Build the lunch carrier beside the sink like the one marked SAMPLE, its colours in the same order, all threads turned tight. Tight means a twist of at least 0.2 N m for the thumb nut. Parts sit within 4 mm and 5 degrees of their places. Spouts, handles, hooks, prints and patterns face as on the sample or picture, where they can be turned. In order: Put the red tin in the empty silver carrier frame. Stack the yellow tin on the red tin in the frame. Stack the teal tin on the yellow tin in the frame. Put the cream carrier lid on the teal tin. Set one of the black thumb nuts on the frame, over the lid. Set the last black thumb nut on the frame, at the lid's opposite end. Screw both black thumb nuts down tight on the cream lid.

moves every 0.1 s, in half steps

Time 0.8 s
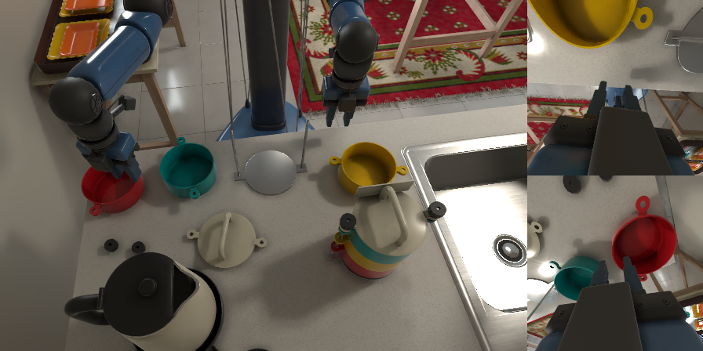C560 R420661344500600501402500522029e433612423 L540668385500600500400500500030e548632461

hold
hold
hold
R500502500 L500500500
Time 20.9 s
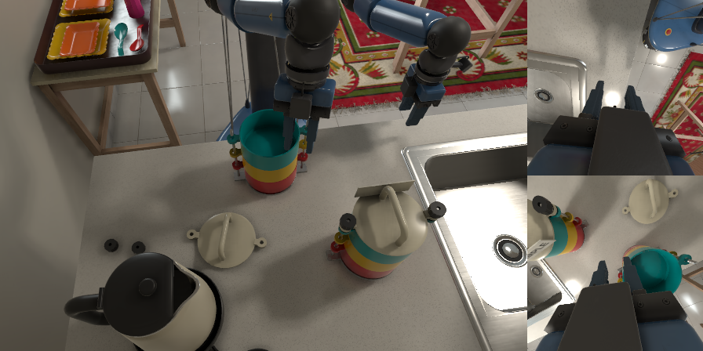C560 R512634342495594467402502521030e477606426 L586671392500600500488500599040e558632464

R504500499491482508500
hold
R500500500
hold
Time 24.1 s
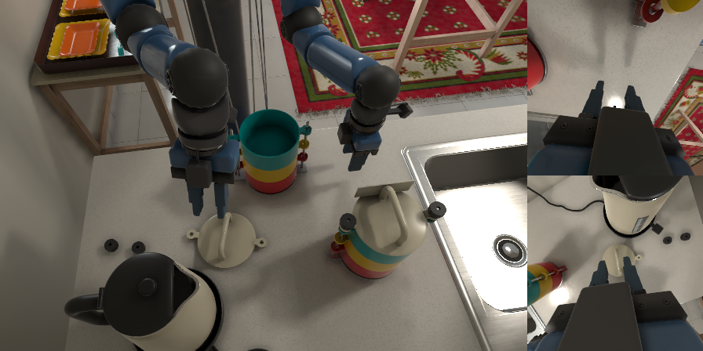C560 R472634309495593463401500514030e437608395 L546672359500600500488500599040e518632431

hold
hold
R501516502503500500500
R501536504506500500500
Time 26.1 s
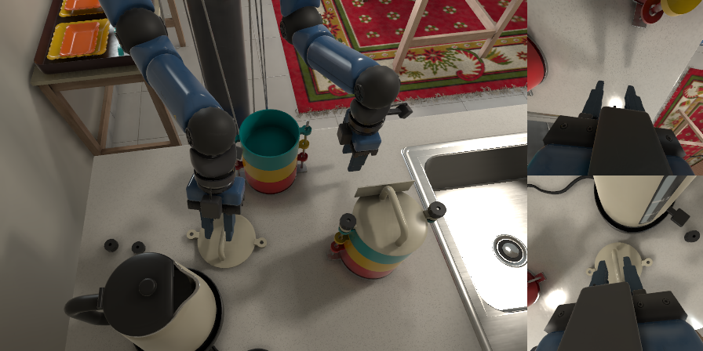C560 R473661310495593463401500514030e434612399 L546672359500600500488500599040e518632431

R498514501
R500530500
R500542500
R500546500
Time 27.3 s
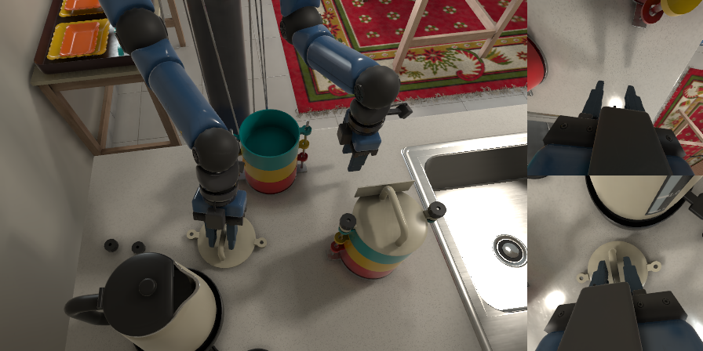C560 R472674310495593463401500514025e434613399 L546672359500600500488500599040e518632431

hold
hold
hold
R500496500
R500478500
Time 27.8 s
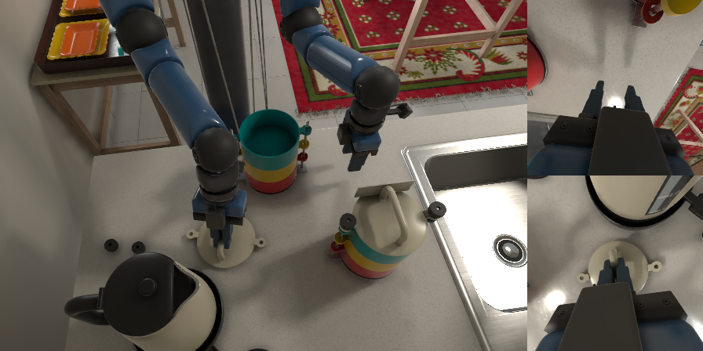C560 R472673310495593463401500514011e434613399 L546672359500600500488500599040e518632431

R501454502504498499500
R509430508514494498500
R517410517520492498500
R525398526523490499500
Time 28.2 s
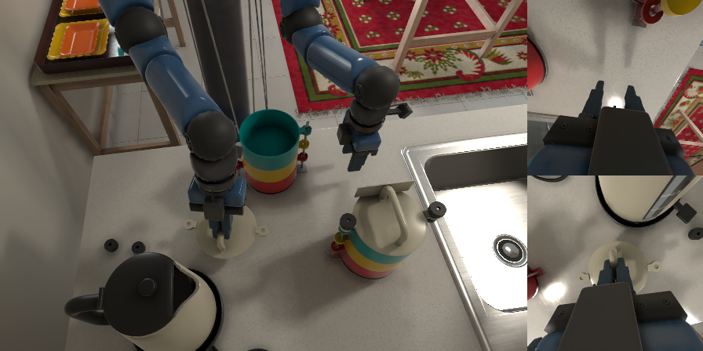C560 R474659311497596471401500510011e435610397 L546671359500600500488500599040e518632431

R535392533524490497500
R540392539517490498500
R545400548509488498500
R552420566500488497500
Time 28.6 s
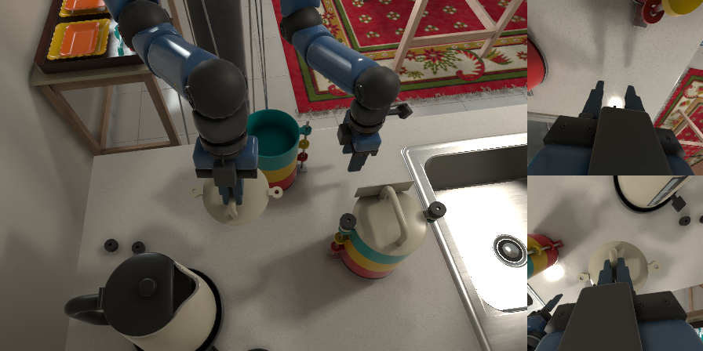C560 R483637320500599483400501502011e440604393 L546672359500600500488500599040e518632431

R557438580492488497500
R559454592483488499500
R555466596476488500500
R541474592473490500500
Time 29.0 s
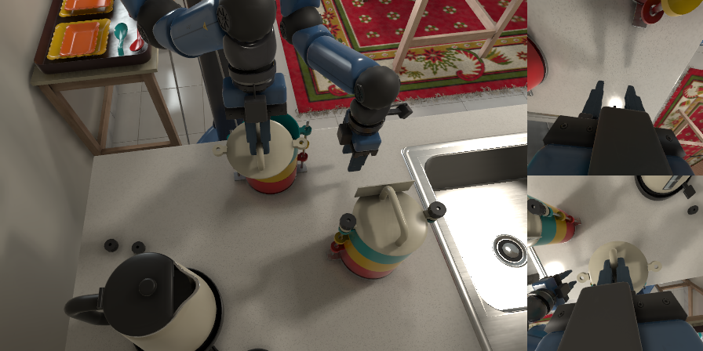C560 R495626339504596471400502492011e445611406 L546672359500600500488500599040e518632431

R525480582476492500500
R512488562482496500500
R503494540487498501500
R502498520493498501500
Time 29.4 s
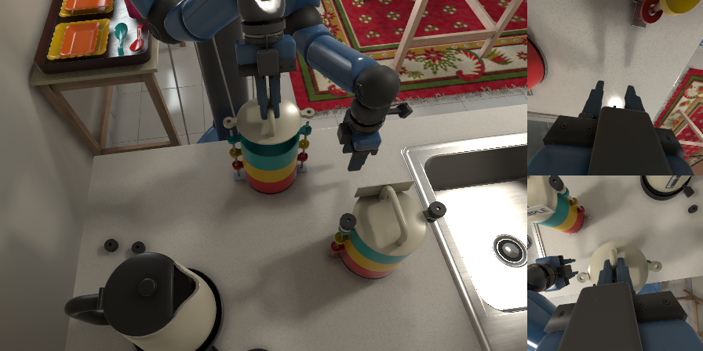C560 R498623353505590457401500488011e445618418 L546671359500600500488500599040e518632431

hold
hold
hold
R499510498506500500500
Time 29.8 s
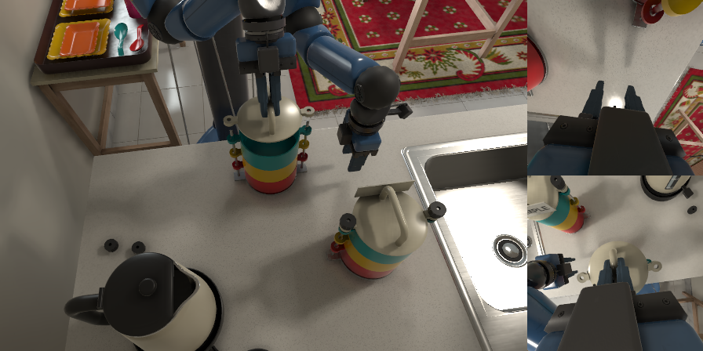C560 R499623354505590456401500488011e445618419 L546672359500600500488500599040e518632431

R499522498511500501500
R499526498511500501500
R502524499507500502500
R502522499503500500500
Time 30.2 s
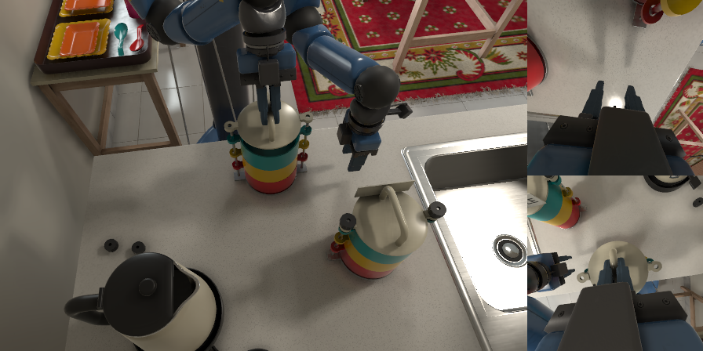C560 R498628353504593463401500488011e444618417 L546672359500600500488500599040e518632431

R500518500
R498518501
R500518500
R500516500
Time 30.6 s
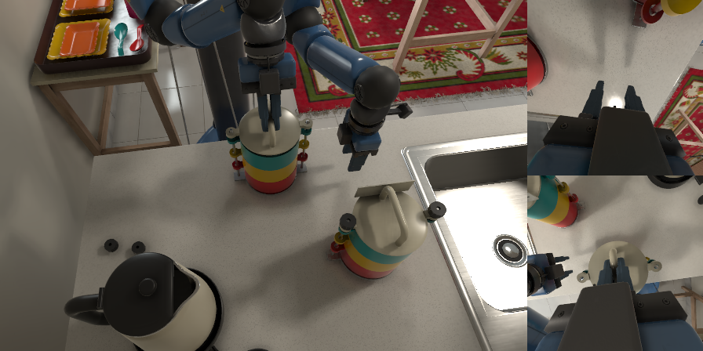C560 R499633353505593463401500488011e442619418 L546672359500600500488500599040e518632431

R500512500
hold
hold
hold
R500500503500500500529
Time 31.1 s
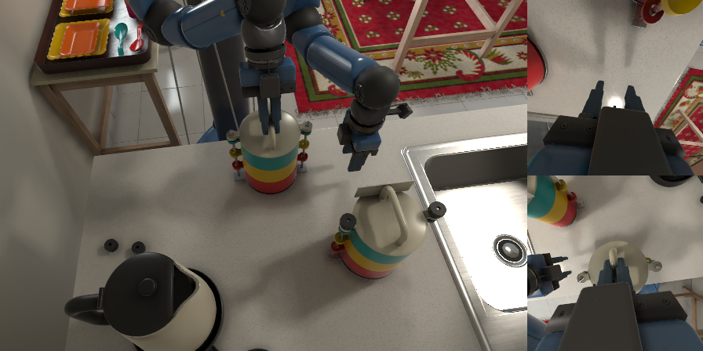C560 R499634353505593463401500488011e442620419 L546672359500600500488500599040e518632431

hold
R500500500
hold
hold
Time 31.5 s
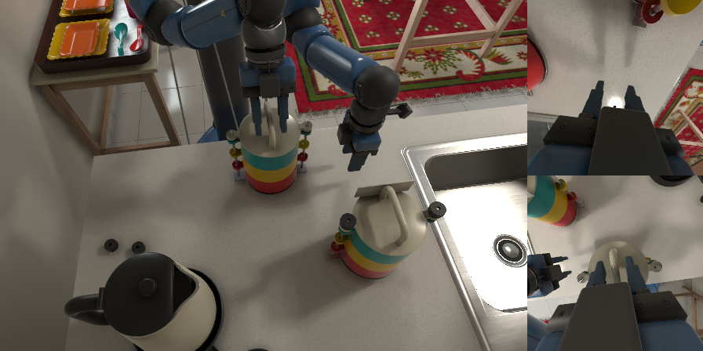C560 R499635353505593463401500488040e442620419 L546672359500600500488500599040e518632431

hold
hold
hold
R498488501 L492496494500496500500
R498468501 L480488480500488500500
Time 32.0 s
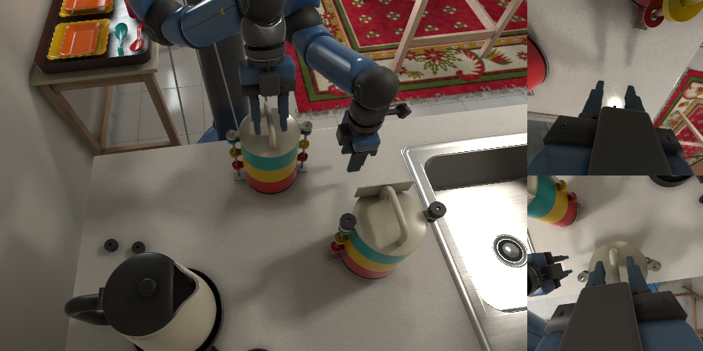C560 R499633353505593463401500488040e442619418 L544671358500600500486500599040e518632431

R494452484500496500500 L463476461497480500500
R483448456502488499500 L444466443497470500500
R462468435506480500500 L429458432494460500500
R437502428511472506500 L418454428492456499500
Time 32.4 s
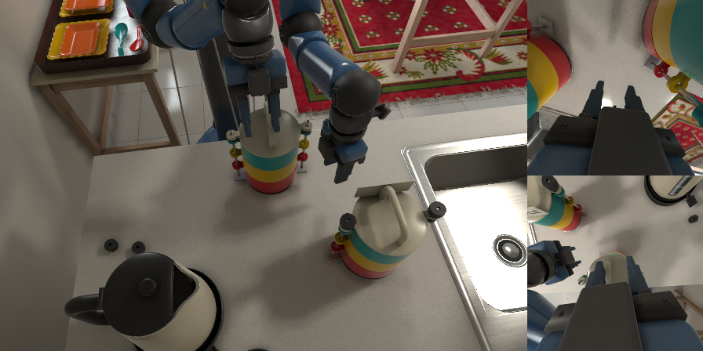C560 R493625343508594466403500477040e443615411 L532663345501600496461504592040e517630423

R419528433515466511500 L412456428493458501500
R412542442516462515500 L412462428496458501500
R410544446515458517500 L406466436496458501500
R409536445513456515500 L400470453494456502500
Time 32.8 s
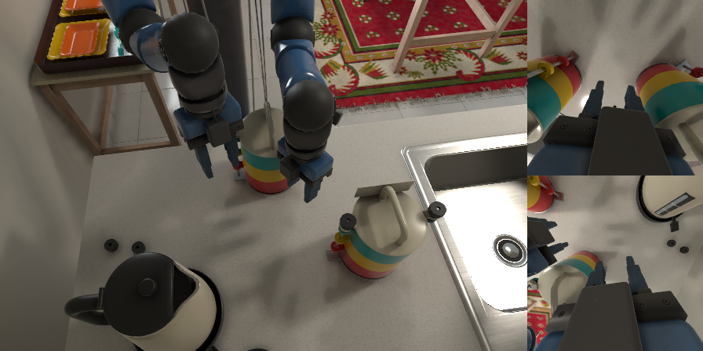C560 R473634329505598480415494448040e434614402 L511655330502600493434507575040e511625410

R407526443512456514500 L391474473494454502500
R406516442511454512500 L386478494493456504500
R403506441511454509500 L387492517493456504500
R400500444509454508500 L394516537497456505500
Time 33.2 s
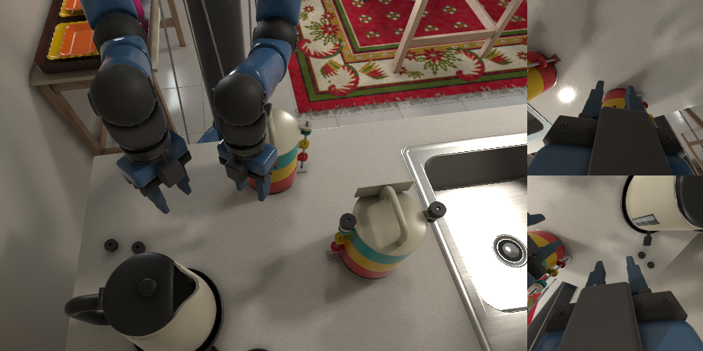C560 R452637316503600490438494422040e426610392 L486652330504599490413508548040e502624408

R400498444509456508500 L398536539498460507500
R402498443508456506500 L398548529499466508500
R407500443507456505500 L396546503497472508500
R416502444505460503500 L394538473492476507500
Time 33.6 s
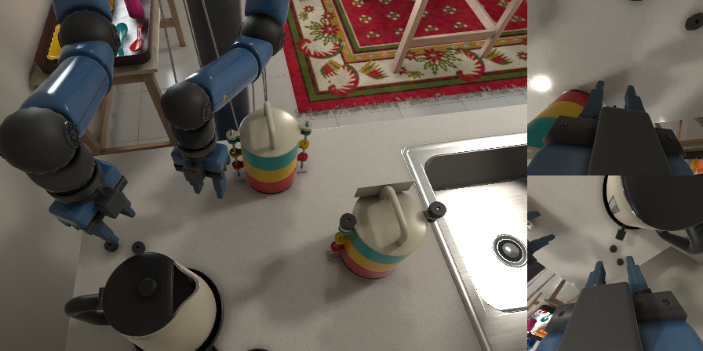C560 R431637303501600498468498405040e417602382 L464662334501599488403504525040e495625412

R431502449504466502500 L394528452487480506500
R451502463504476502500 L396522440481482506500
R473502481501486502500 L401516433473482505500
R489500494 L405510432461482507500
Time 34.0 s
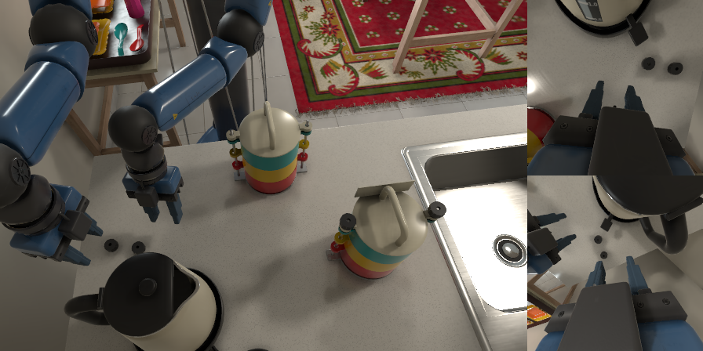C560 R421638296500600500483500401040e412593374 L441667320501596472401504510040e484618405

L416506438454484508500
R503496503 L434502446456488507500
L453498459463492506500
L469496471473494505500
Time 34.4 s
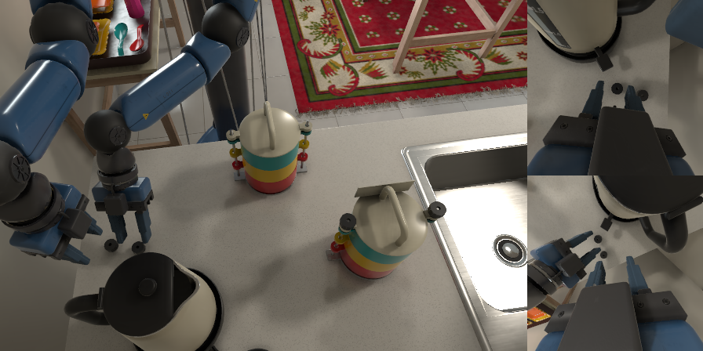C560 R422637297500600500483500401040e412593375 L427668310500584445400501500040e476615405

L484496482484498503500
L495498491493500501500
L500498497
hold
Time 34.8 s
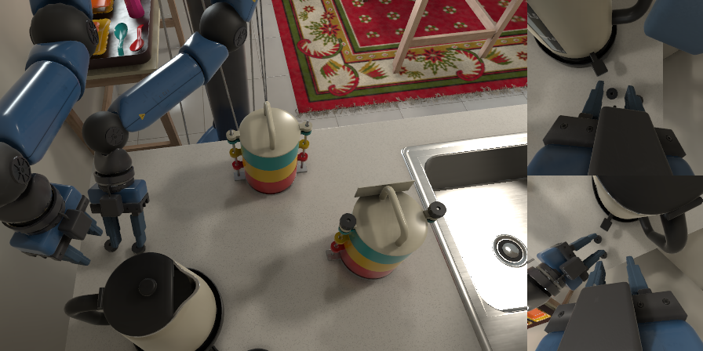C560 R422638296500600500483500401040e412594375 L426668308500581441400500500040e475614405

hold
hold
L502514499
L502530499
L503542500
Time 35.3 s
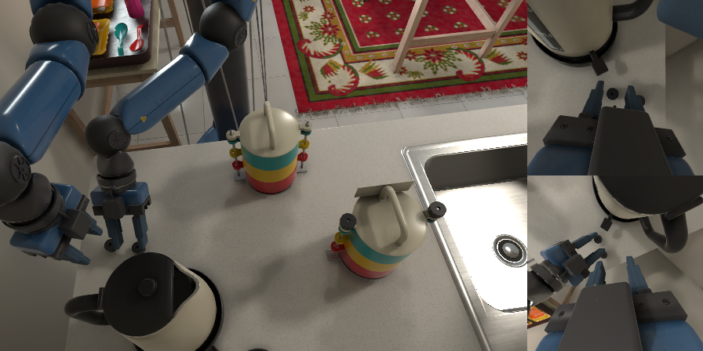C560 R422638296500600500483500402040e412594375 L426671308500581441400500500040e475614405

L501546502
L501540502
L500528500
L500514500
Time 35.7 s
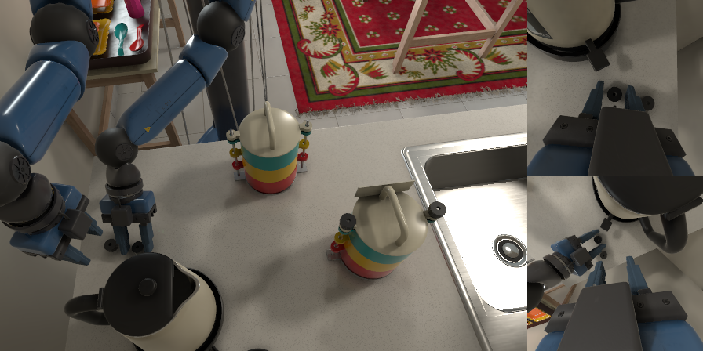C560 R422638296500600500483500402040e412594375 L426680308500581441400500500040e474613403

hold
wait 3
L501500502500500500477
hold
hold
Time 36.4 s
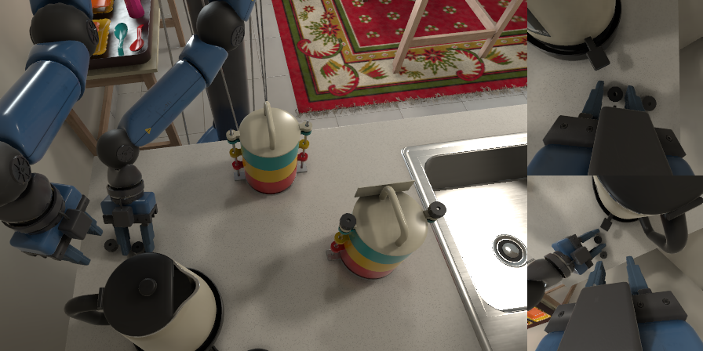C560 R422638296500600500483500402040e412594375 L426680308500581441400500500040e474613403

hold
hold
hold
L498490501
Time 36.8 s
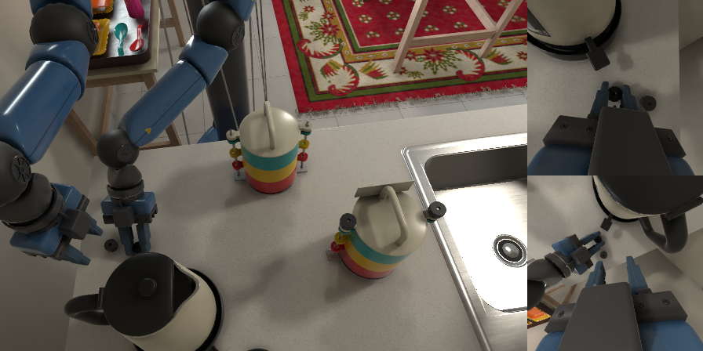C560 R422638296500600500483500402040e412594375 L426680308500581441400500500024e474613403

L500474503502500499492
L508464509510502499500
L522466518523502499500
R498506504 L539470527537504497500
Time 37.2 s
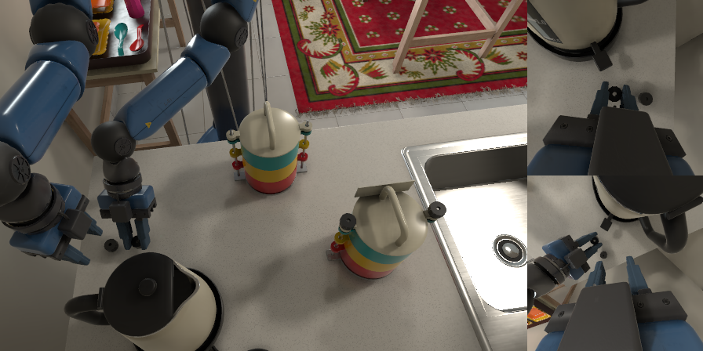C560 R422638296500600500483500402040e412594375 L428674310500586448400500501024e476614404

R495520510 L556472531547510496500
R487540519 L573472529550514496500
R478558527 L586470523550516496500
R474570534 L588468516541518496500
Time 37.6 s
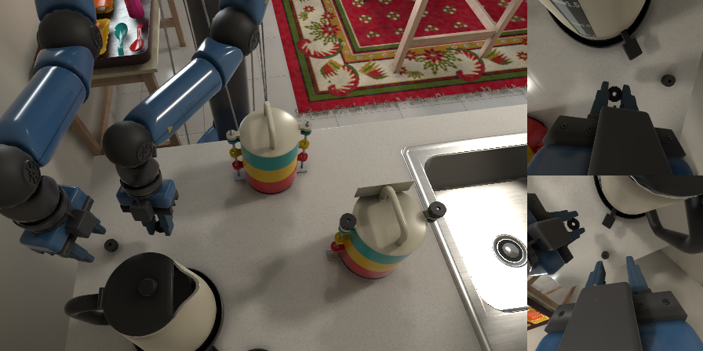C560 R419646300500600500483500401040e410600379 L443668316499598481401501511024e482612397

R471578539 L582468508531516496500
R472580541 L568474504521514497500
R475572538 L548480500513510497500
R477558531 L528488499507506496500
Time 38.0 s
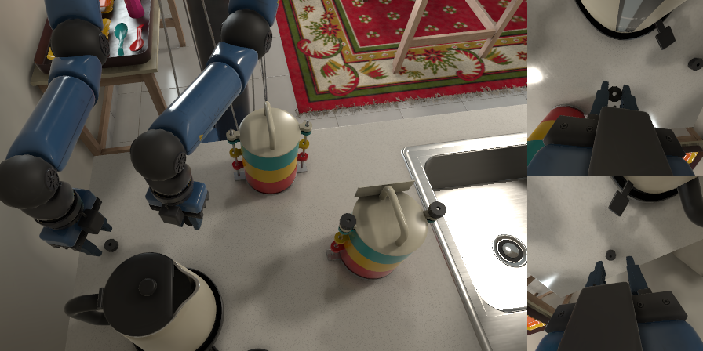C560 R413663309500600500483500401040e407610388 L458662317500600498402500521024e488610392

R482542522 L511494501
R491526514
L500500500
hold
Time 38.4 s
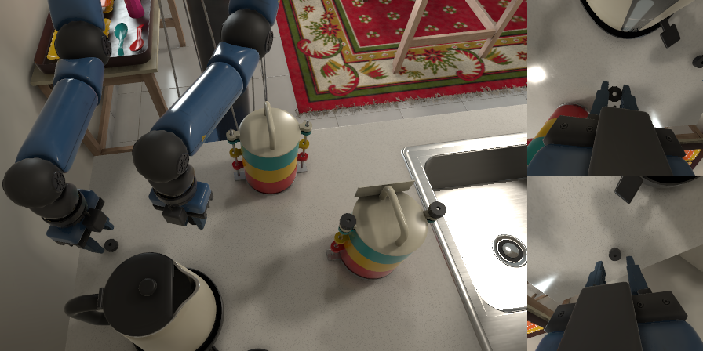C560 R410669312500600500483500402040e406613392 L459661317501600500403501522024e488609391

hold
hold
hold
R500514500
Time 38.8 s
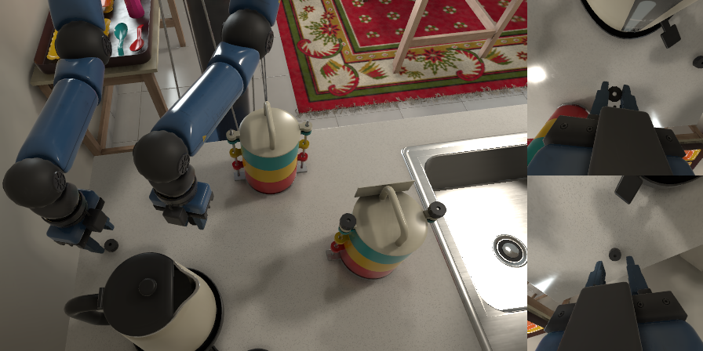C560 R410669312500600500483500402040e406613392 L460661317501600500403501522024e488609391

R500532500
R501542502
R501546502
R500540500
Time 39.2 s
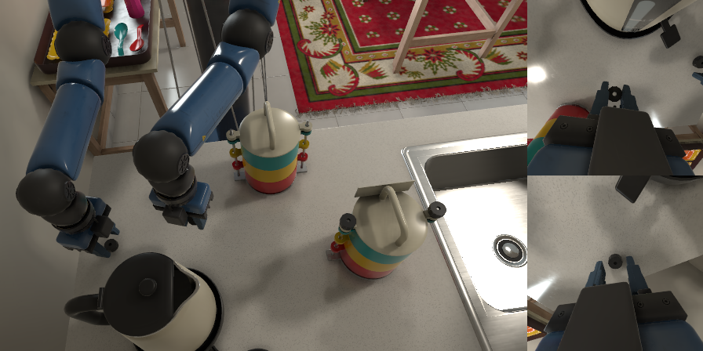C560 R410678312500600500483500402040e406613391 L460661317501600500403501522024e488609391

R500528500
R500512500
hold
hold
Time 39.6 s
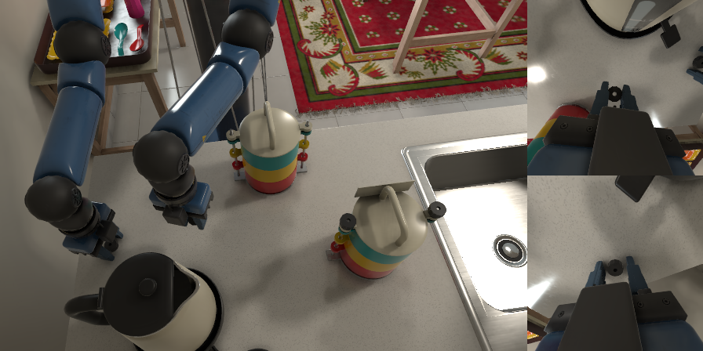C560 R410682312500600500483500402040e406613391 L460661317501600500403501522024e488609391

hold
R501500502500500500477
hold
hold
hold
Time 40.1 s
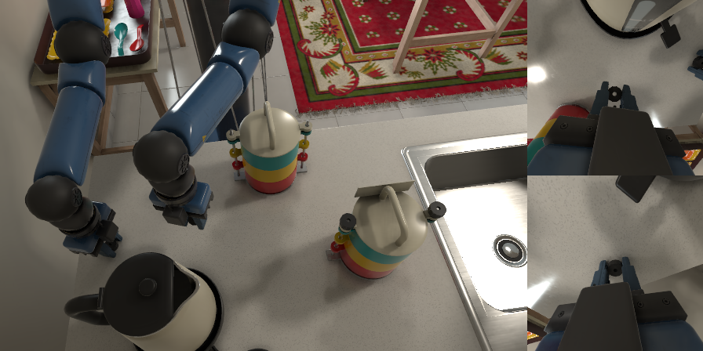C560 R411682312500600500483500402026e406613391 L460661317501600500403501522024e488609391

hold
hold
R500496500 L501496502
R499484498 L509484495498500501500
R496470498 L517468485494500502500
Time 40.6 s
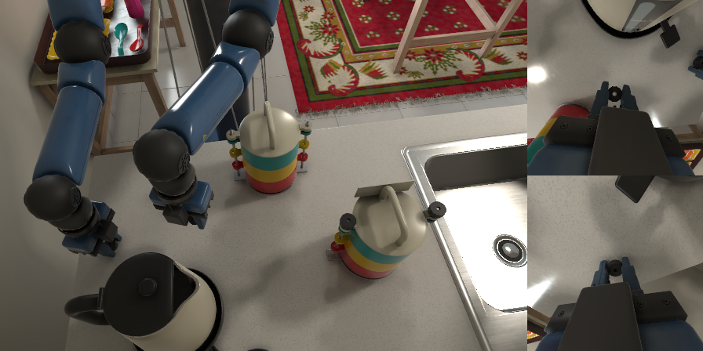C560 R410680311500600500483500402025e406613391 L460660317500600499403501522024e488609391

R482460492 L526444475490500504500
R466458485 L536424468486500505500
R464468484 L539412463478500506500
R472480487 L540412457468500506500
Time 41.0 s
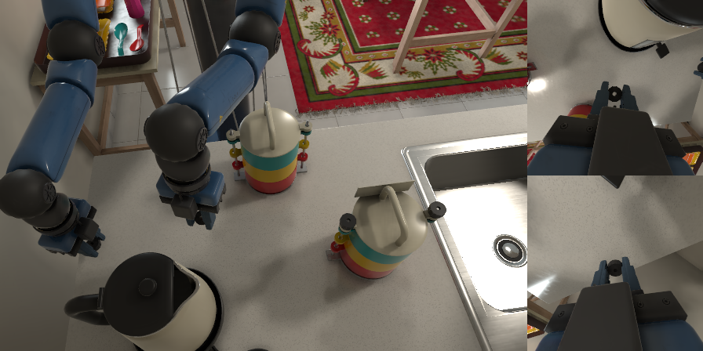C560 R405672309500600500483500401025e404611389 L467644310497599488403500522024e492610390

R485490492 L537416457457500509500
L532424461451500511500
L525440470455500510500
L517456477463500509500
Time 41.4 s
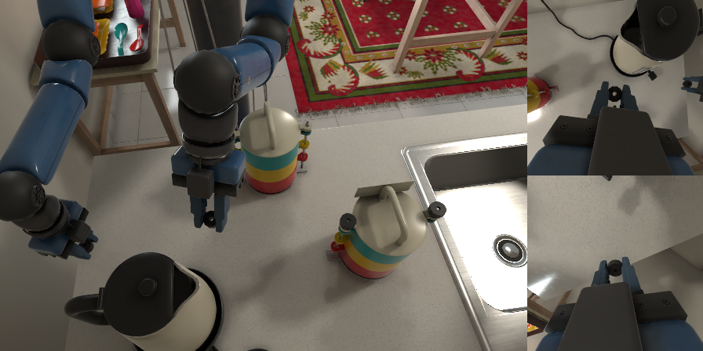C560 R403671308500600500483500402025e403610388 L475628301490589456403500522024e497615395

L510472484471500507500
L506482489480500504500
hold
hold
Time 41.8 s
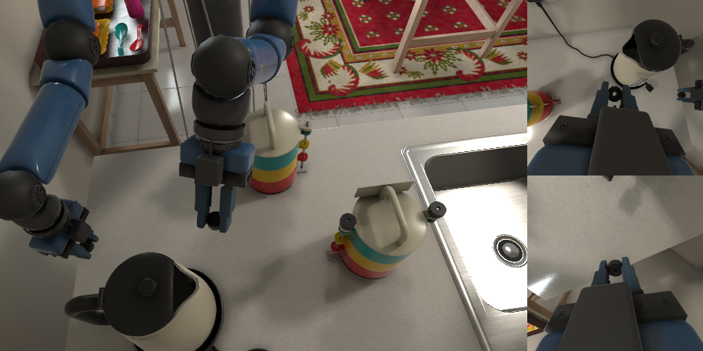C560 R403671308500600500483500402025e403610388 L476624299487581443403500523024e499618399

L500500500
hold
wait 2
B497501501
B489505503
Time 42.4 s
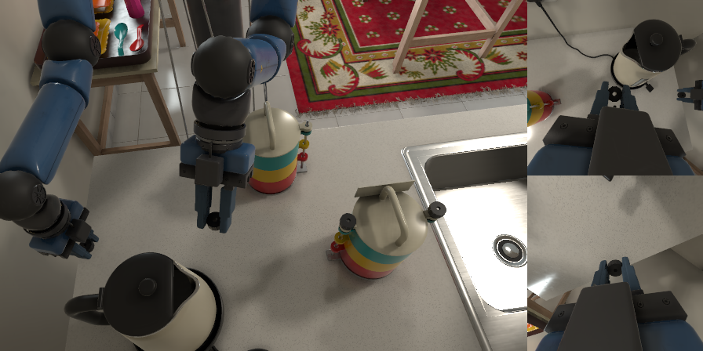C560 R403671308500600500483500401025e403610388 L476624299487581443403500522024e499618399

R500498503 L500498503 B477510507
B465514511
B455518514
B448521517
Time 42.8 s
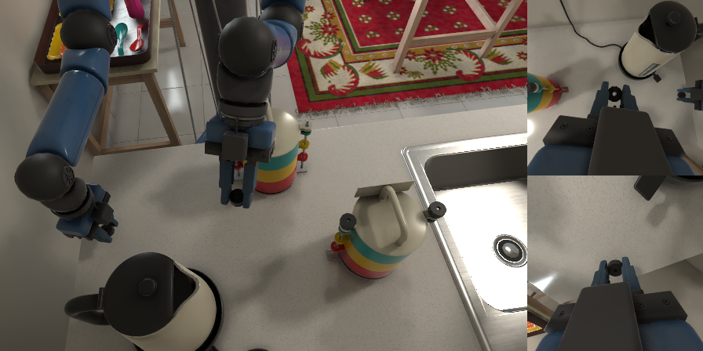C560 R413672319500600500486501401025e411610400 L487624313489581443402500519024e507618414

B444523518
B443523518
B446522517
B451520516
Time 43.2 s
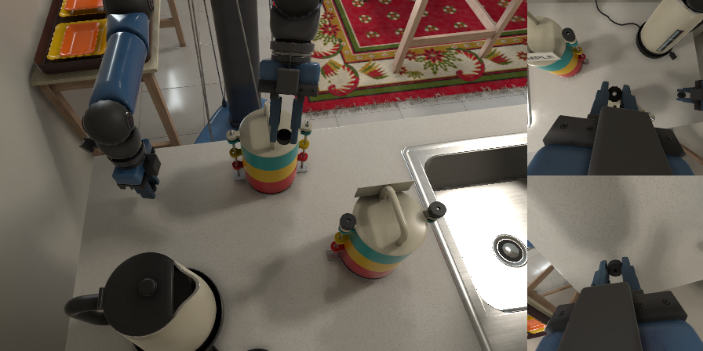C560 R432671344500600500491500400025e425610423 L506623342492581442401500514024e520618443

B458517514
B466514511
B477510507
B489505503
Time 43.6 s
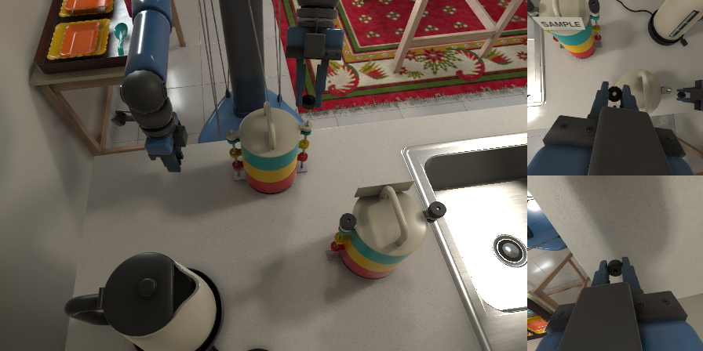C560 R443670359500600499495499400025e433610438 L517623360494581441401500511024e527618461

hold
hold
hold
hold
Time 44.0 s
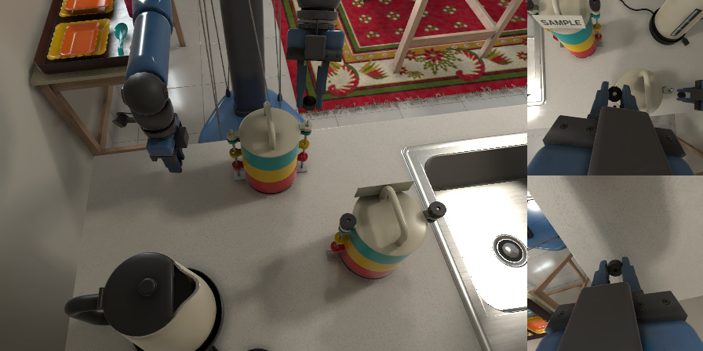C560 R443672358500600500495500400025e433610438 L517624358494581442401500510024e527618461

hold
hold
hold
hold
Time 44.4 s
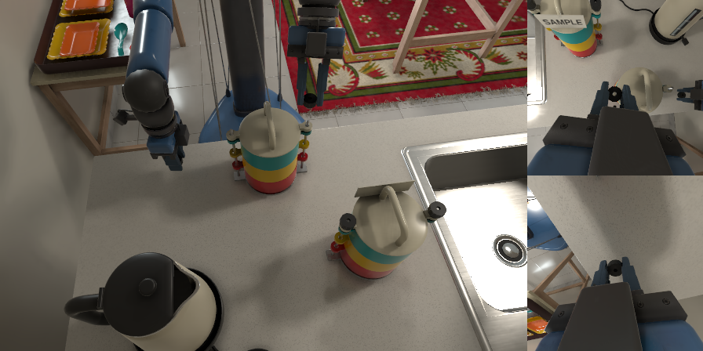C560 R443671359500600500495500400025e433610438 L517623360494581441401500510024e528618461

hold
hold
hold
hold
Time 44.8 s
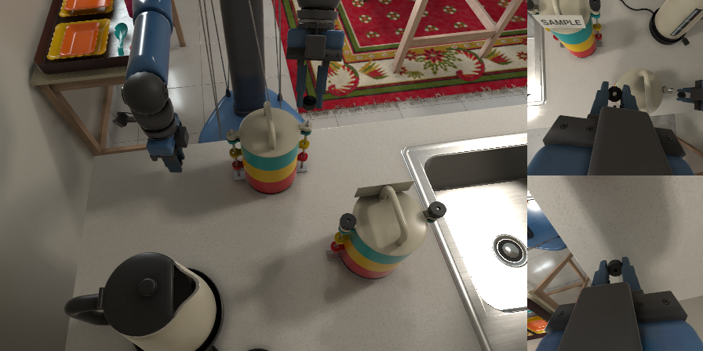C560 R443672358500600500495500400025e433610438 L517624359494581442401500510024e527618461

hold
hold
L500502500
L500516500
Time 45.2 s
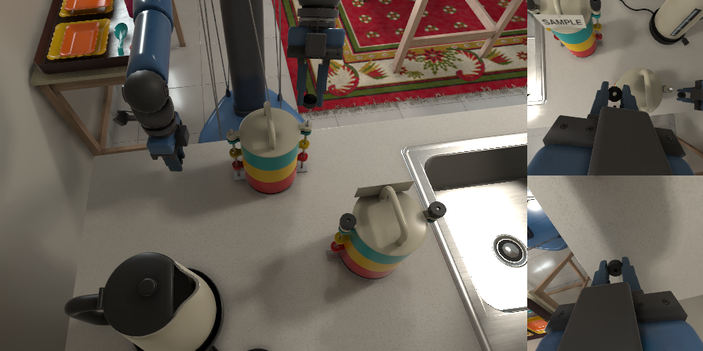C560 R443671359500600500495500400025e433610438 L517624359494581442401500510024e528618461

L502532499
L503538500
L503532503
L501518504
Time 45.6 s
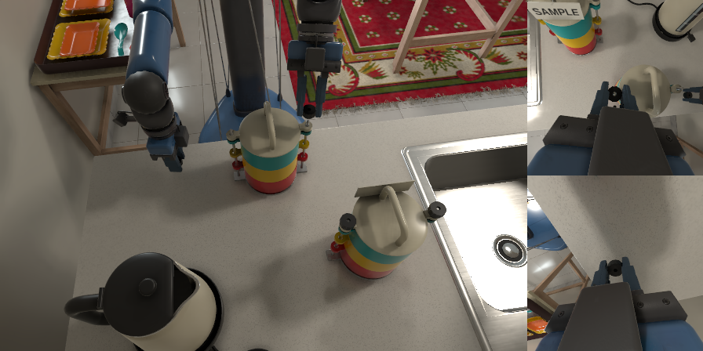C560 R443671359500600500495500400025e433610438 L517631359494581442401500510024e528620464

hold
L500500500
hold
hold
